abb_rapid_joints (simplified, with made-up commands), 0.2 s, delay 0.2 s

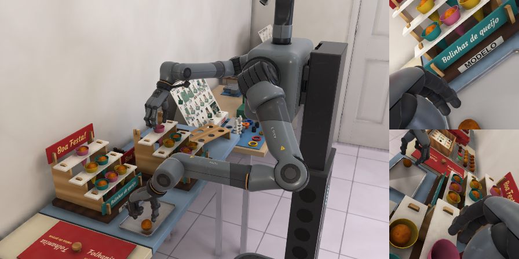R joints 53 37 -56 108 70 -62 -7, 510 67 211, 0 1 -100, 19 98 1, 53, tips 16 12 123, 27 82 125, 6 82 125, -13 40 67. L joints -38 28 14 125 37 -53 -3, 344 443 58, 0 -1 -100, -100 -3 0, 46, tips 17 -16 124, 26 -78 125, 6 -78 125, -13 -40 67. Torso joints 742. Base. Camera -256 1287 837, 40 -81 -42, -90 -44 -1
T_ROB_R: MoveAbsJ [52.6,36.7,-56.2,108.2,69.5,-62.3,-7.2], v10, fine, tool0;
T_ROB_R: g_MoveTo 53.3;
T_ROB_R: Set_thumb [16.4,11.8,123.2];
T_ROB_R: Set_index [26.7,81.5,124.6];
T_ROB_R: Set_middle [5.6,81.7,124.7];
T_ROB_R: Set_ring [-13.1,40.2,66.8];
T_ROB_L: MoveAbsJ [-38.3,28.5,13.5,124.9,36.8,-53.0,-3.4], v10, fine, tool0;
T_ROB_L: g_MoveTo 46.1;
T_ROB_L: Set_thumb [16.6,-15.7,123.8];
T_ROB_L: Set_index [26.4,-78.1,125.4];
T_ROB_L: Set_middle [5.6,-78.4,124.9];
T_ROB_L: Set_ring [-13.1,-40.2,66.5];
Set_torso [741.9];
Set_base [0.0,0.0,0.0];

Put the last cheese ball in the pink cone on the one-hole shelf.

T_ROB_R: MoveAbsJ [54.6,41.9,-52.2,111.6,66.9,-65.0,6.1], v300, fine, tool0;
T_ROB_R: g_MoveTo 20.7;
T_ROB_R: Set_thumb [16.3,28.9,123.3];
T_ROB_R: Set_index [25.0,64.4,124.7];
T_ROB_R: Set_middle [5.6,64.5,124.7];
T_ROB_R: Set_ring [-13.1,40.2,66.9];
T_ROB_L: MoveAbsJ [-37.4,27.1,11.2,120.7,35.4,-49.4,-5.1], v100, fine, tool0;
T_ROB_L: g_MoveTo 38.0;
T_ROB_L: Set_thumb [16.6,-20.2,123.8];
T_ROB_L: Set_index [26.4,-74.1,124.4];
T_ROB_L: Set_middle [5.6,-75.7,124.9];
T_ROB_L: Set_ring [-13.2,-40.2,66.6];
